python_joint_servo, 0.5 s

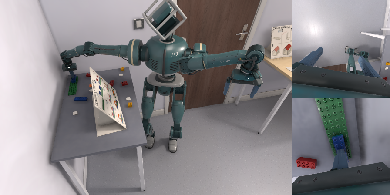R joints -50 98 -76 37 39 65 51, 4 -807 42, -1 -1 -100, 39 -92 0, 0. L joints 110 -20 72 86 71 115 107, 423 396 374, 0 -1 -100, 0 -100 1, 110. Torso joints 368. Base. Camera 1144 106 947, -72 -16 -67, -20 98 -3
right.servo_j([-0.866, 1.714, -1.318, 0.648, 0.680, 1.140, 0.889])
right.gripper.move(0.000)
left.servo_j([1.921, -0.354, 1.258, 1.501, 1.241, 2.009, 1.867])
left.gripper.move(0.110)
torso.move(0.368)
base.move(0.000, 0.000, 0.000)

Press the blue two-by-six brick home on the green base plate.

right.servo_j([-0.851, 1.617, -1.155, 0.542, 0.492, 1.120, 0.964])
right.gripper.move(0.001)
left.servo_j([1.926, -0.371, 1.249, 1.498, 1.234, 2.017, 1.880])
torso.move(0.366)
